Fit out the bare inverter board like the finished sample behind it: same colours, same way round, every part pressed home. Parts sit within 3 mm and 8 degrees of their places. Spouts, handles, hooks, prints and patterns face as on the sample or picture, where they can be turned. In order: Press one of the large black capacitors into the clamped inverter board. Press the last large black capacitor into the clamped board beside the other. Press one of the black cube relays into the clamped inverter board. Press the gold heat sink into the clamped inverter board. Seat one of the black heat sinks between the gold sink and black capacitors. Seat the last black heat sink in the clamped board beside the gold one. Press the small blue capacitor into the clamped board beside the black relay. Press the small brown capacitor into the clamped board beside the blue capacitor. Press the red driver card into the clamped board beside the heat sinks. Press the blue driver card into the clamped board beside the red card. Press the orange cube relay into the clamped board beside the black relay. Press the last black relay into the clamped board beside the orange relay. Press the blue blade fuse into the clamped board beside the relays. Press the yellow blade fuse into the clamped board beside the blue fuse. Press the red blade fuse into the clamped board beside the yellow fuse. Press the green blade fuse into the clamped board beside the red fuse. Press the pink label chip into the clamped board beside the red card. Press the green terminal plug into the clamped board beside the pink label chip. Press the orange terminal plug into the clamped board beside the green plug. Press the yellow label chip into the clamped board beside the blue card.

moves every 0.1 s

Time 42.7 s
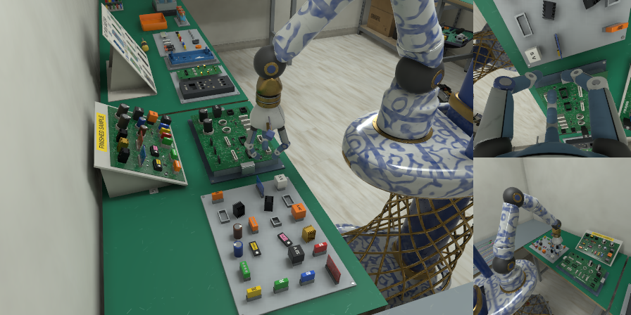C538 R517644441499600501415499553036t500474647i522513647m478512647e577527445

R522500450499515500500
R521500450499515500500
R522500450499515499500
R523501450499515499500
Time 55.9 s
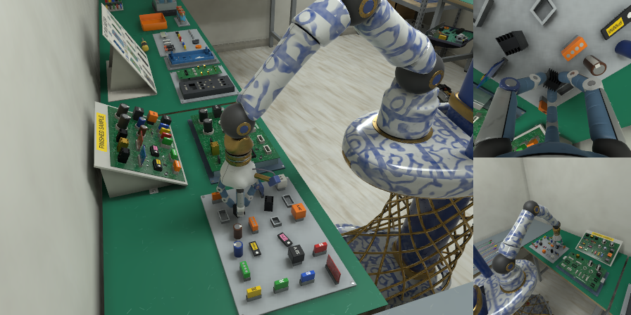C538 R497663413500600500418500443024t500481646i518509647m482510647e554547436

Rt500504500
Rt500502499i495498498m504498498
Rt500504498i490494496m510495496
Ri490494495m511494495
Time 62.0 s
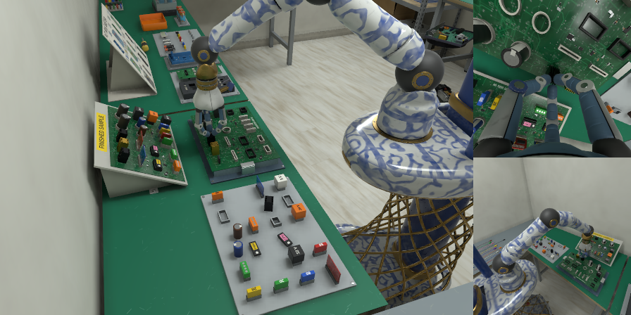C538 R476652482500600500529500404006t500490647i509505647m489507647e546549479

R501501500t500506500i495497500m505497500
R500505500t500505500i495497500m505497500
R500508500i496498499m505497499
R500511500t500504498i495497498m504498498
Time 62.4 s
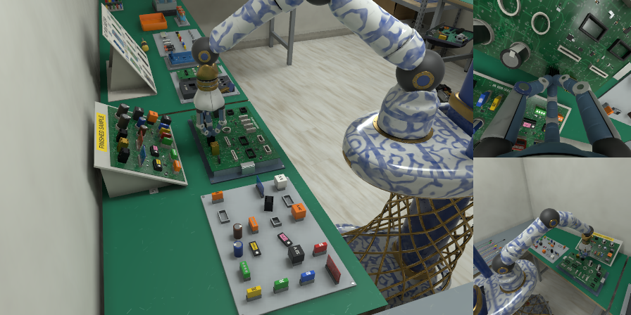C538 R476653482500600500529500404000t500493648i507504648m492505648e546550479

R499514500t500508496i491494495m508495495
R499514500t500511494i486492492m512493492
Rt500511494i486491492
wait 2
R498509499
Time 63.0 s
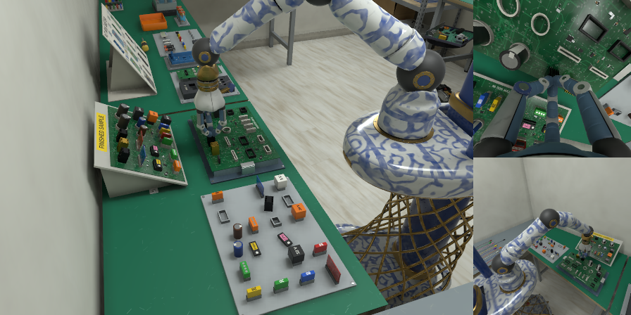C538 R477653482500600500529500404000t500495647i506504647m494504647e546550479

R499503499t500510495
R500491498t500503497i494496495m505497496e504493495
R502479495t500490499i507503499m493503499
R507477487500502501500t500481500i516508500m485508500
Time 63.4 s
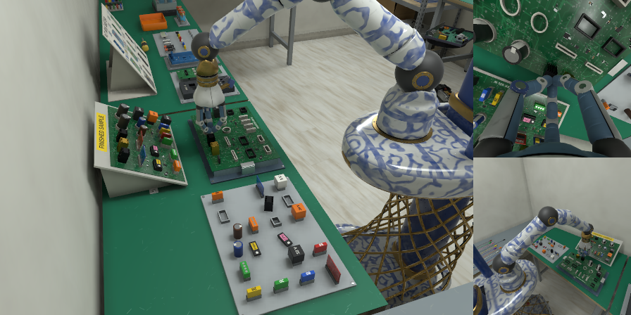C538 R477648480500600500528500404004t500489646i508505646m491505645e548547478

R513485478500504500500t500482501i516509501m485509501
R520493468500506500500
R525497459500508500500t500496500i505503500
R528499455500509500500m498501500
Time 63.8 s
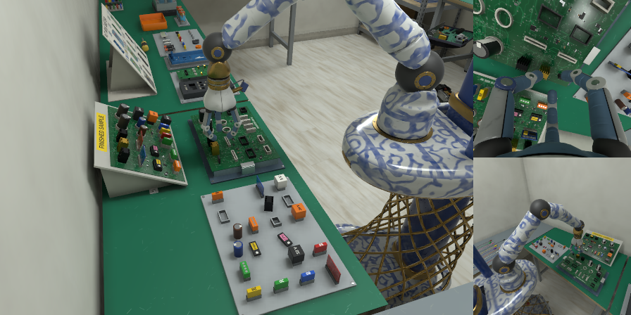C538 R486645466499600500518501402035t500474647i522513647m478513647e554539471

R529500454500509499500
R529500454499508499500
R529500453499508499500
R529500453500509499500
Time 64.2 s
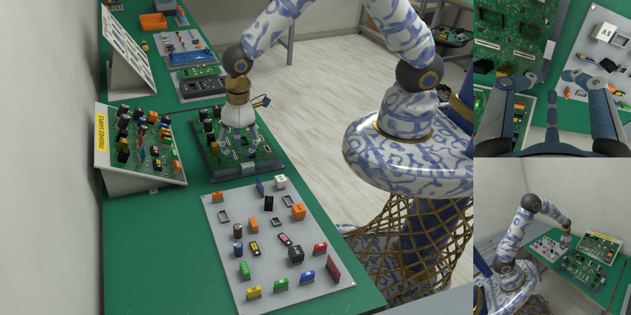C538 R499645446500600500506500400036t500474647i522513647m478513647e561533462

R529500453500509499500
R529503453499509499500
R528508455499509500500
R525514460500508500500
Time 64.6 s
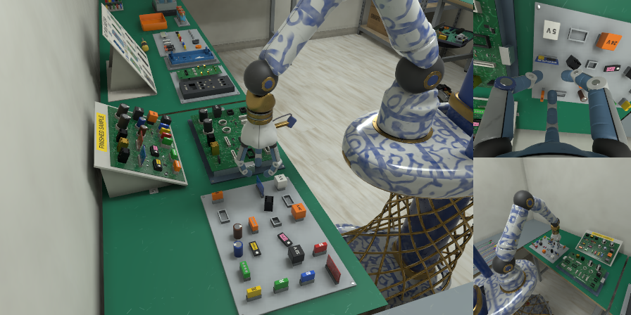C538 R511647427499600500492500400036t500474647i522513647m478513647e566531453

R521518466500506500500
R515519477499504499500
R509517487499502499500
R503511494
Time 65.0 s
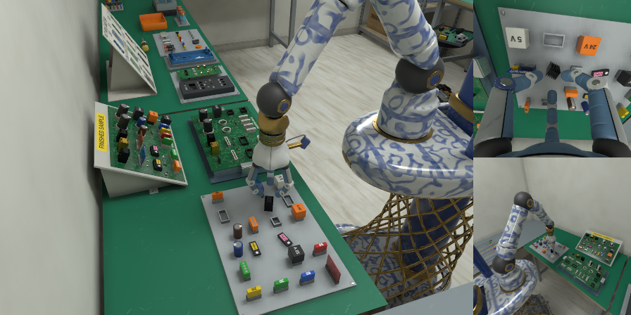C538 R517655419500600500487500401036t500474647i522513647m478513647e565533446

R501506498
hold
hold
hold
R500504501500501500500
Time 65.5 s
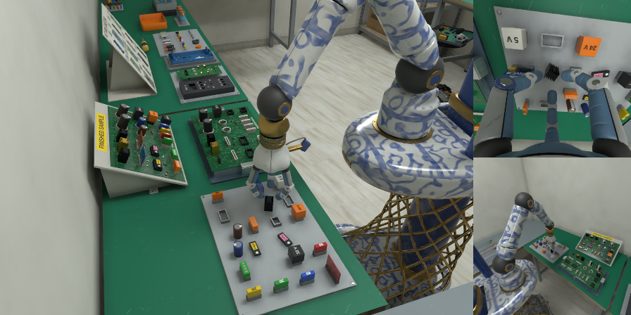C538 R517656418500600500487500401036t500474647i522513647m478513647e564534446

R500509501
R500514501500501500500
R500516500t500503500i497499500m502498500
R500513500t500506500i495498500m504497500
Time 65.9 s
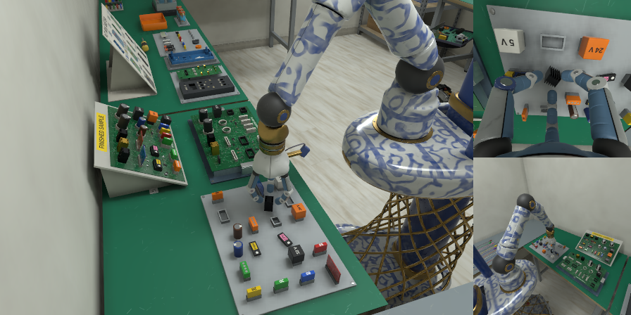C538 R517661419500600500486500401035t500475647i522513647m478513647e562536444

R500509500i496497500
Rt500506500i496497500m505498500
Rt500505500i496497500m505498500
Rt500505500i495498500m505498500
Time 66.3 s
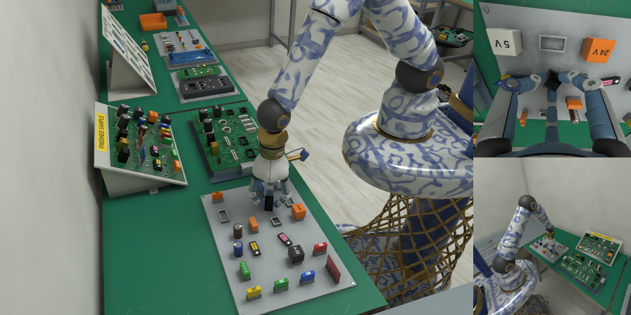C538 R517663419500600500486500401023t500482647i518510647m482510647e560537444

Rt500501499i498499499m502499499
Rt500504498i493497497m506497497
Rt500507497i490495495m510495495
Rt500507497m509495495
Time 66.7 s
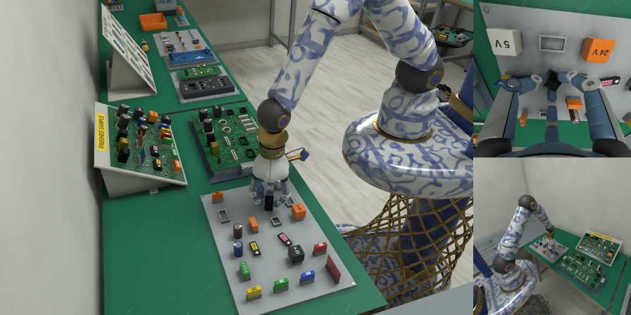C538 R517663419500600500486500401021t500483647i517509647m483510647e560537444

hold
hold
R500496500
R500490501500501500500
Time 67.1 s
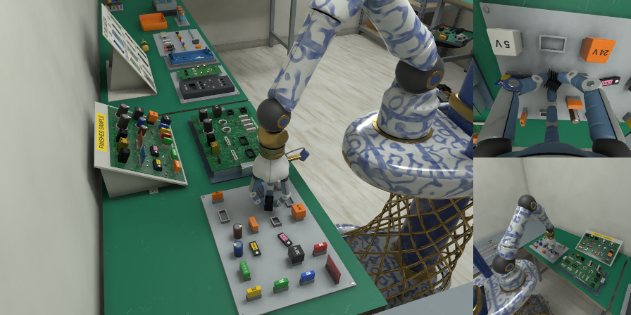C538 R517663418500600500486500401020t500484646i517509647m483509646e561537444

R499478502500503500500
R497468503500505500500
R495463505500510500500
R494466508500514500500
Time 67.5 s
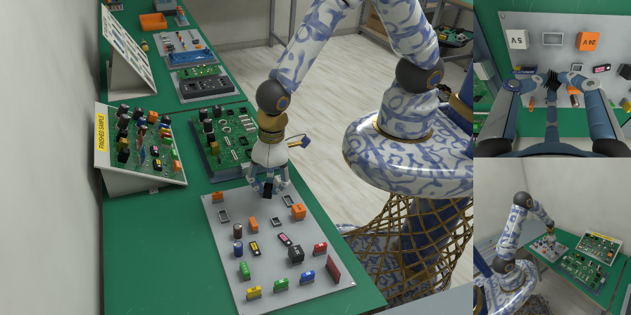C538 R516651420500600500478500403020t500484646i517509647m483509646e567532447

R493478509500517500500
R492489510500518500500
R491497510500519499500
R491499510500519500500
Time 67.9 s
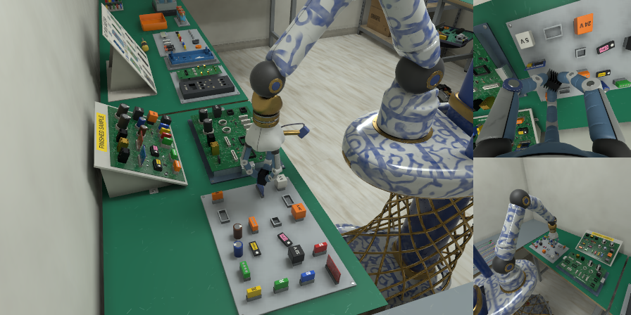C538 R513645424500600499453500412020t500484646i517509647m483509646e569530449

R492500510500519500500
R492500510500519500500
R492500511500519500500
R492500511500519500500m509496496
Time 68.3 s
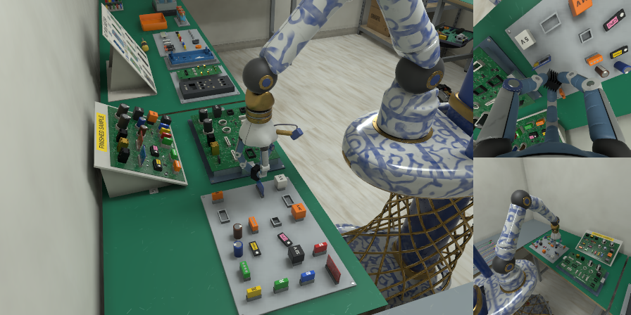C538 R509645428500600500430500428020t500484646i517509647m483509646e568530448

R492500510500519500500
R492500510500519500500
R492500510500519500500
R492500510500519500500
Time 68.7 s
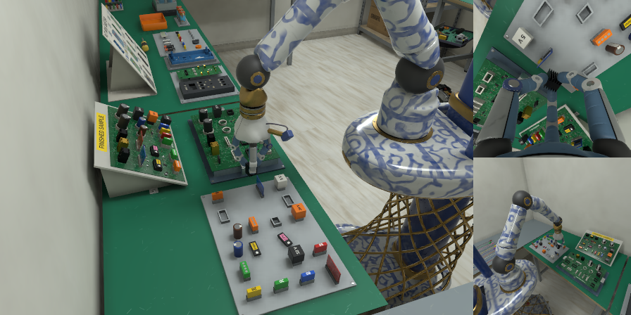C538 R506645432500600499413500451020t500484646i517509647m483510646e567531448

R492500510501519501500
R492500510500519501500
R492499510500518500500
R492500510500518500500
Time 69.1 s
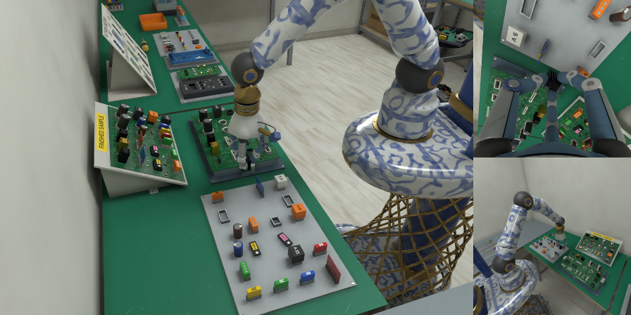C538 R502645436499600500403499476020t500484646i517509647m483510646e565532448

R492500510500519500500
R492500510500519500500
R492500511500519500500t500505498i490496495m509497497
R492500510500519501500
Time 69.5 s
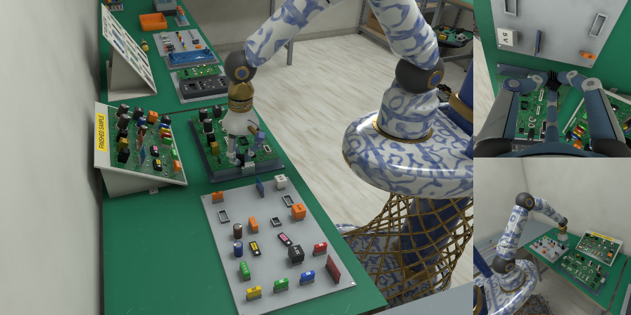C538 R498645441499600500400499504020t500484646i517509647m483510646e564534447

R492499510500519501500e497504495
R492500510500519500500
R492500510500519500500
R492500511500519500500
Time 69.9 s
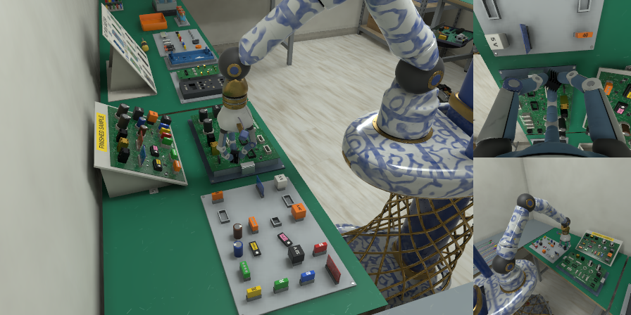C538 R495645445499600500405499532021t500484646i516509646m483510647e562536446

R493500510500519500500
R492500510500519500500
R492499510500519500500
R492499511500519500500
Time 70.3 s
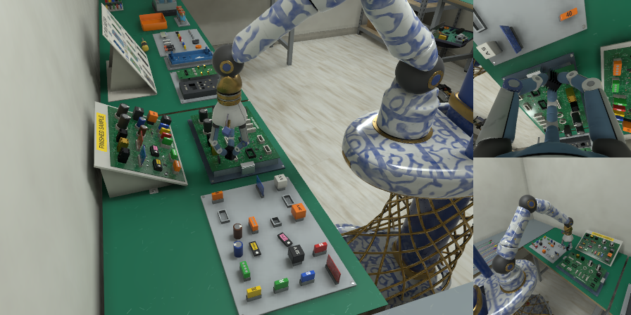C538 R492645449499600500418499557021t500484646i516509646m483510647e560538445

R492500510501519501500
R492500510501519501500
R492500510500519500500
R492500511500519500500
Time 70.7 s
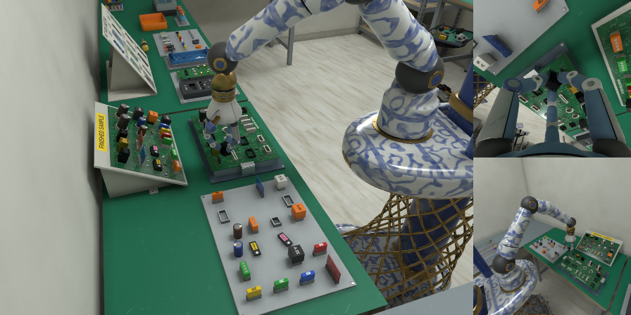C538 R488645453499600501438499578021t500484646i516509646m483510647e557540444

R492500510500518500500
R492500509500518500500
R493503509500517500500
R494505508500515501500
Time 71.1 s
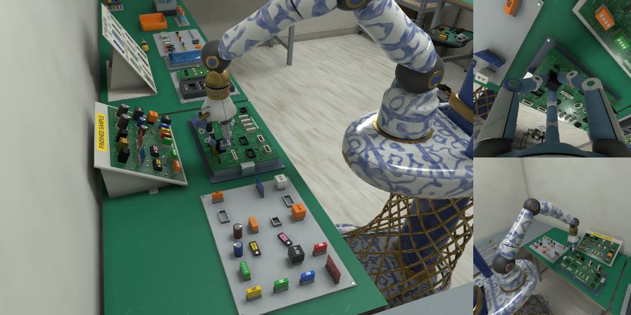C538 R485645457500600501460499592021t500484646i516509646m483510647e554543444

R496509506500510501500
R498512503500506500500
R499510501
R499507500
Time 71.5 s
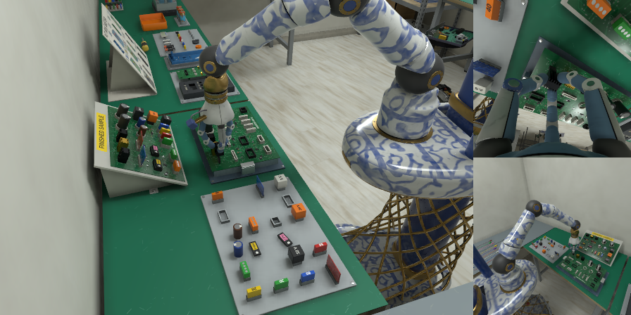C538 R483650459500600501470499596021t500484646i516509646m483510647e552546444

hold
hold
hold
R500501499501501500500
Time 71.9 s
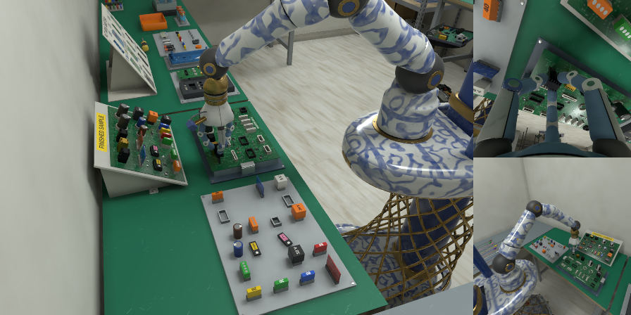C538 R483650459500600501470499595021t500484646i516509646m483510647e552546444

R500503498501501499500
R500506499
R500508500m510496496
R500506500
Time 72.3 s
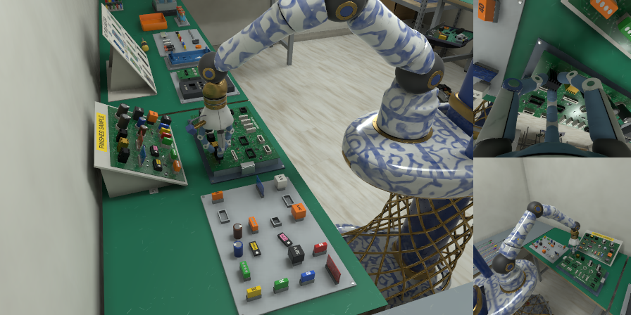C538 R483653458500600502471498596020t500484646i516509646m483510647e551548443

hold
hold
hold
R500503500t500506497i488495494m512495494
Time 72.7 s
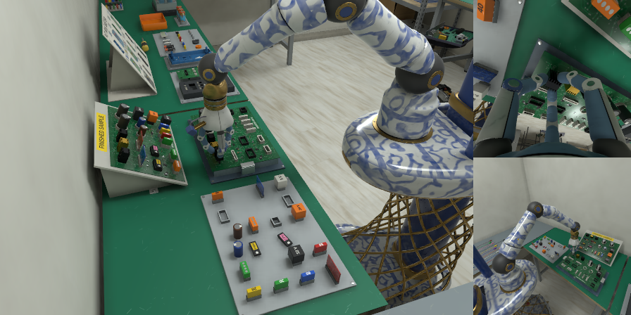C538 R483653458500600502471498596020t500484646i516509646m483510647e550548443

R500506500t500505498i491496496m510496496
R500508500t500502499i497499499m503499499
R501508500t500499500i501500500m499500500
Rt500498500i501501500m499501500
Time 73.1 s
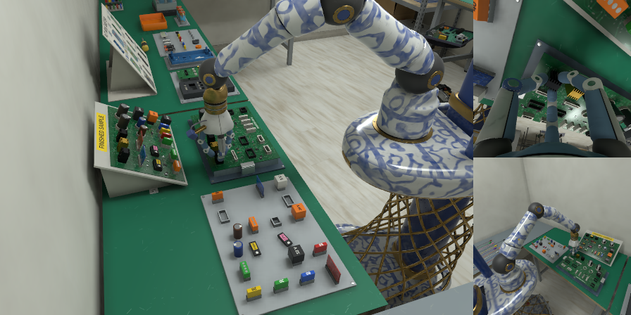C538 R483657458500600502471498596023t500483646i518510647m482510647e549549443

Rt500498500i501501500m498501500
R500500501t500497500i502501500
R500499501t500497500i502502500m497502500
R500493500m499501500
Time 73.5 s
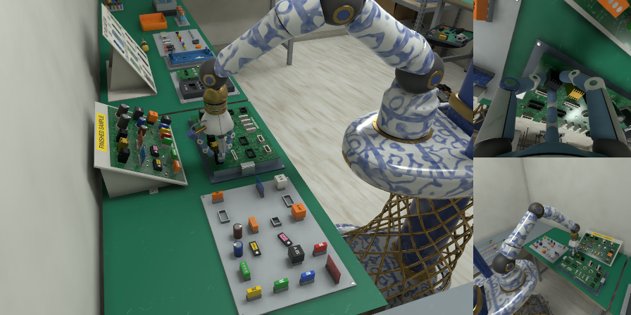C538 R483656458500600502471498596028t500480646i520512647m480512647e549550443

R500487500499500500500i499500500m501499500
R500486501498500500500t500499500m502499500
R500488502t500502500i497498500m503498500
R500494501499500500500t500504500i495497500m505497500
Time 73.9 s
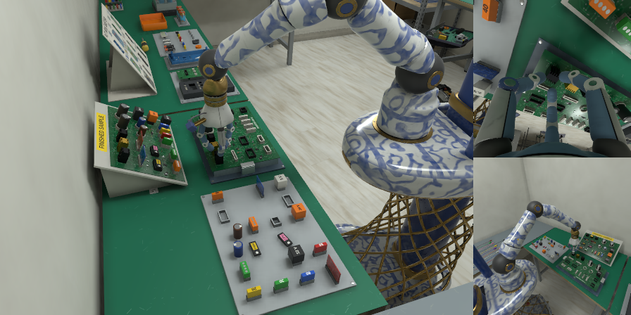C538 R483651459500600500471500596025t500480646i518511647m482510647e551547444

R500500500t500504500m505497500
Rt500504501i495497500m505497500
R500501500t500504500i495497499m505497499
R500501500t500505500i495497500m505497500
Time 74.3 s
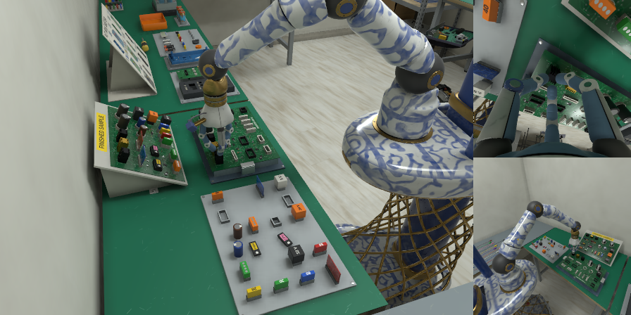C538 R483652459500600500471500596013t500486647i512507647m488507647e551547444

Rt500506500i495497500m505497500
R500501501t500505500i496497500m505497500
R500502501t500505500i495497500m505497500
R500505500t500505500i495497500m505497500
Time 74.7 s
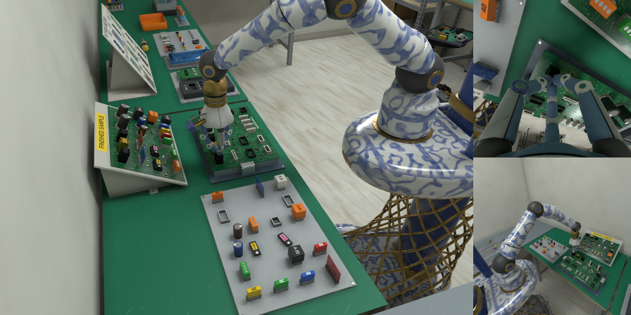C538 R483652459500600500471500596001t500492647i508504647m493504647e551547444

R500507500t500502499i499499499m502499499
R500511499t500505498i494497497m506497497
R500514499t500508496i490494494m511494494
R500513499500500500500t500511495i487493493m514492493
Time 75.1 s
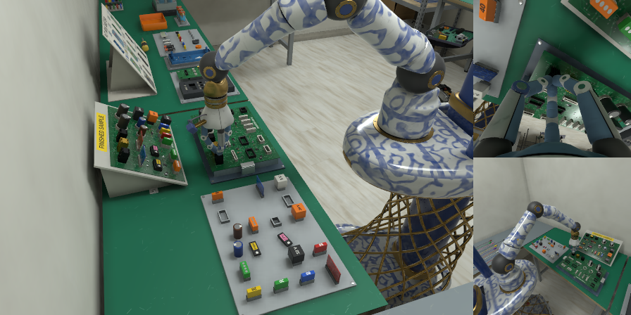C538 R483653459500600500471500596000t500493647i506504647m494504646e550548444

R500513500m513492493
Ri488493493
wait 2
R500509500
R500503499
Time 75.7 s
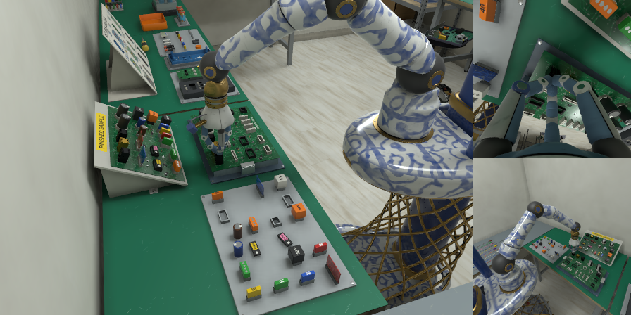C538 R483653459500600500471500596000t500493647i506504647m494504647e550548444

R500490497t500503497i495497496m506496496
R501478494500501500500t500492499i506503499m494503499
R503477484500503500500t500484500i514508500m486508500
R504485473500505500500t500485501i514508501m486508501
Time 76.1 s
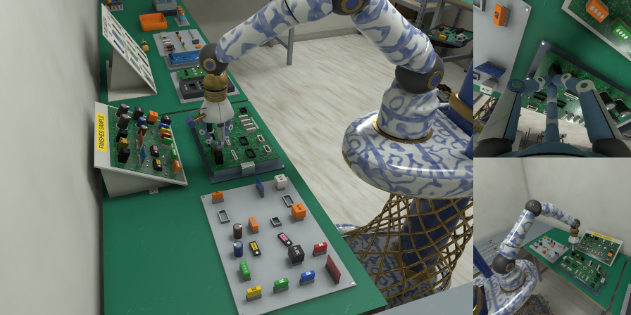C538 R484646456500600500473500596009t500486646i511506646m490506646e554544443

R506494460500507500500i510506501
R508498451500509500500m495503500
R509500446500510500500
R509500444500510500500
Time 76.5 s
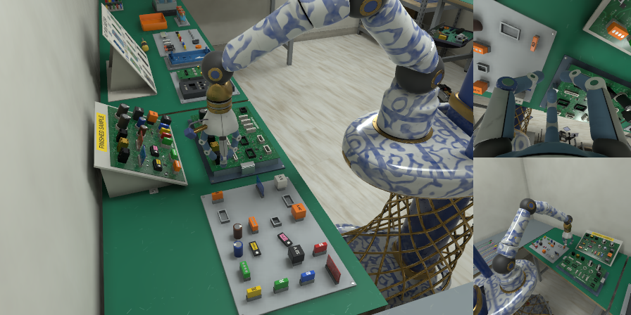C538 R487645436500600500485500599031t500476647i520512647m480512647e559544434

R509500444500510500500e512506471
R510500445499510500500e511508472
R509501445499510500500
R509501445500510500500
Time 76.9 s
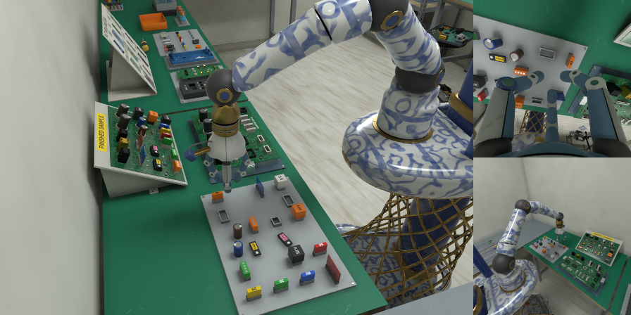C538 R491645413500600500500500600032t500476647i521512647m479512647e564547422

R509504445500509500500
R509508446499509500500
R508514452499509500500
R507519459499508500500
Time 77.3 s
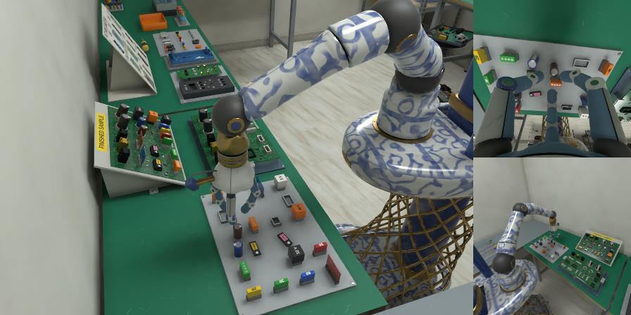C538 R495648391500600500514500599032t500476647i521512647m479512647e567554412

R505520471499505500500
R503518484500503500500
R501512493
R501506498
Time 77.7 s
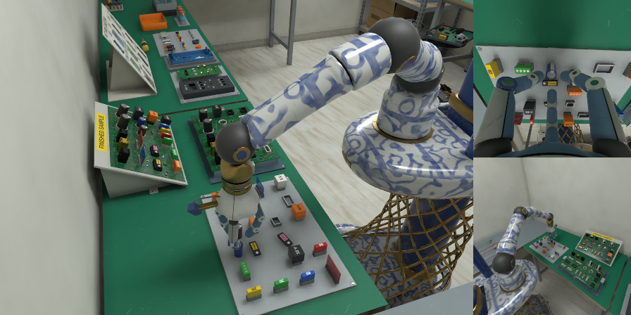C538 R497655382500600501519499598032t500476647i521512647m479512647e566560408

R500502500
hold
hold
hold
R500504500
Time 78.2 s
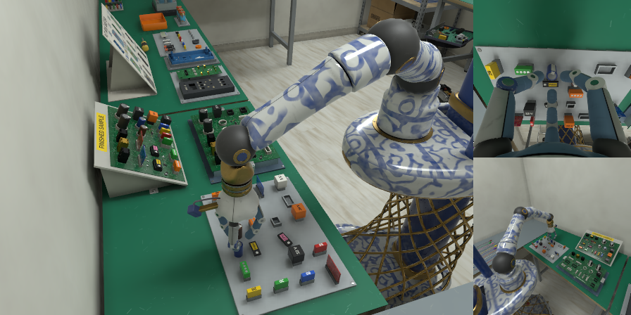C538 R497656382500600500519500598032t500476647i521512647m479512647e566560408

R500509499
R500513499
R500514500t500504500i497499500m502499500
R500512501t500506500i496498500m504498500
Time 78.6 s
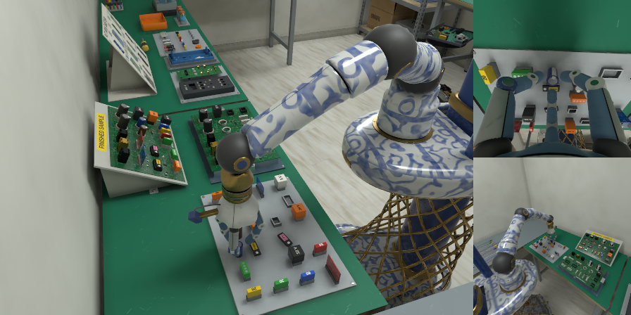C538 R497661381500600500519500598031t500477647i520512647m479512647e565563407

R500508501t500506500i496498500m504498500
R500504500t500506500i496497500m504498500
Rt500506500i496497500m504498500
Rt500506500i495497500m504498500
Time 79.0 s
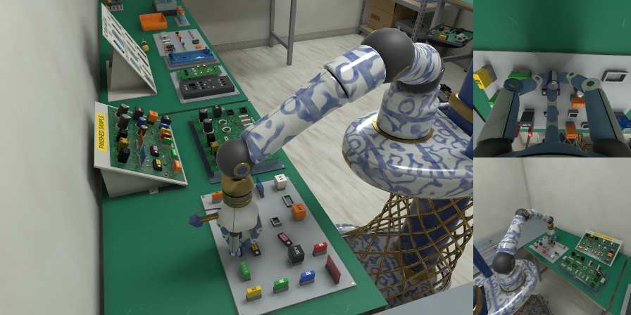C538 R497663381500600500519500598020t500484647i516509647m484509647e565564407

Rt500502499i498499499m501499499
Rt500505497i494496496m506496497
Rt500509495i489493493m510494494
Rt500511494i487492492m513493493
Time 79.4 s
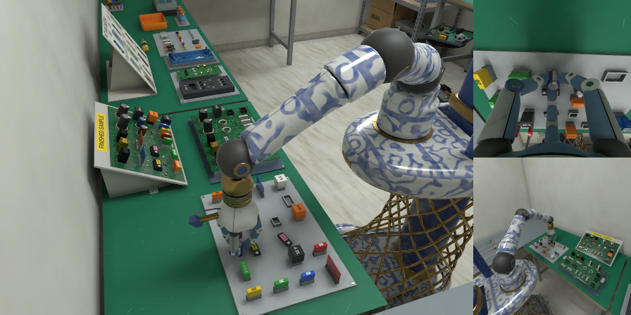C538 R497663382500600500519500598017t500485647i515509646m484509646e565564407

Ri488492494
R500499501t500510495
R500495501
R500489501500499500500
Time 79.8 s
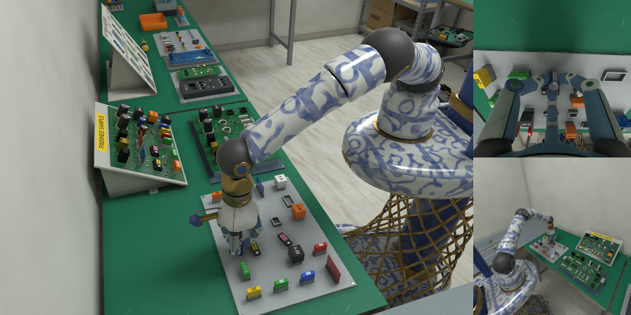C538 R497663382500600500519500598016t500486646i515509646m485509646e565564407

R500477504500497500500t500506497i491494496m508495496
R499466508500494500500
R499462514500489500500
R498466520500485500500t500507497
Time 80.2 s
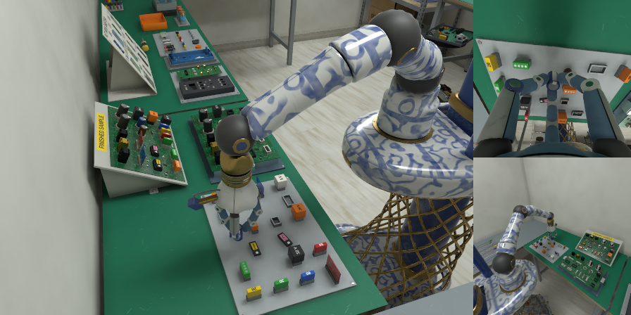C538 R496650385500600500510500600017t500485646i515509647m485509646e567556411

R498477524500482500500
R497489526500481500500
R498497526500481500500
R498499526500481499500t500509496i489493494m511495495
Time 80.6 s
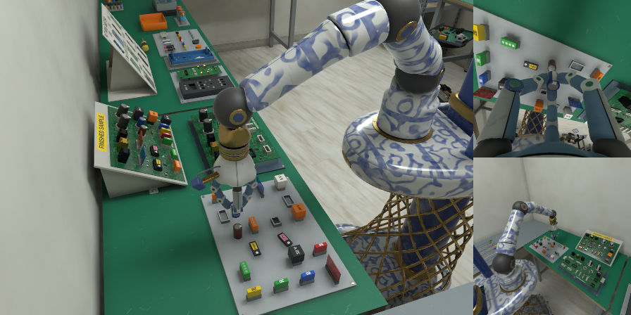C538 R495644395499600499483500598017t500485647i515509647m485509646e567549418

R498499527501480499500i488493493m512494494
R498500526501480500500t500510495i488492493
R498500526500480500500
R498499526500481500500
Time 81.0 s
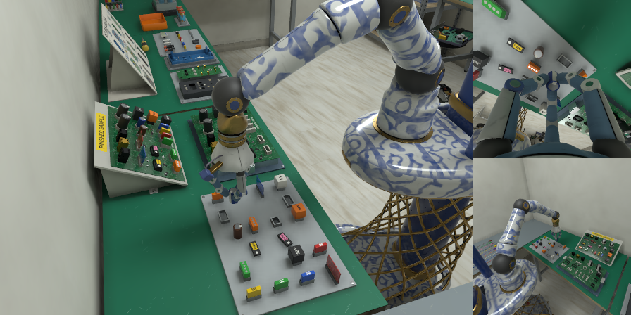C538 R494644407500600500455500589016t500486646i515509646m485509646e565545424

R497499527500481500500
R498500526500480500500
R498500527501480500500e497495512
R498499526501481500500
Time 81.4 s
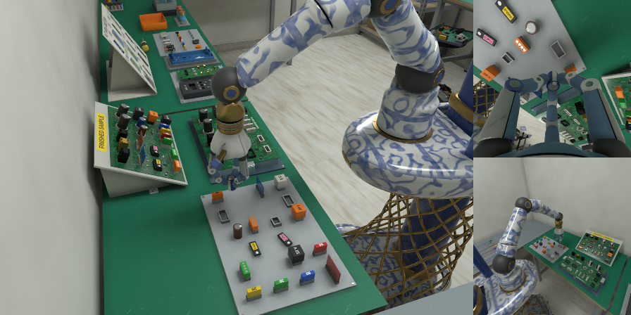C538 R493644418500600500431500572016t500486646i515509646m485509646e563542430

R498499526500481500500
R498500526500480500500
R497500527500480500500
R497499526500481500500
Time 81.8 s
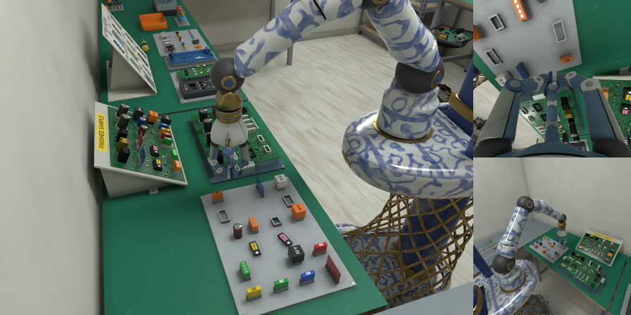C538 R492644429500600500413500550016t500486646i515509646m485509646e561540437

R498500526500481500500
R499500526500480500500
R498499526501480500500
R498499526501480500500
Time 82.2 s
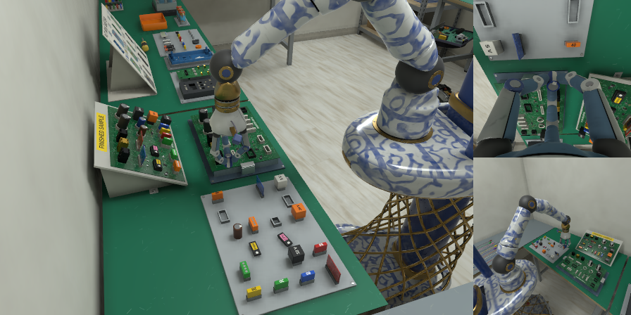C538 R491644440500600500403500523016t500486646i515509646m485509646e560538444

R498500526500481500500
R498500527500481500500
R498500527500480500500
R498500526500480500500
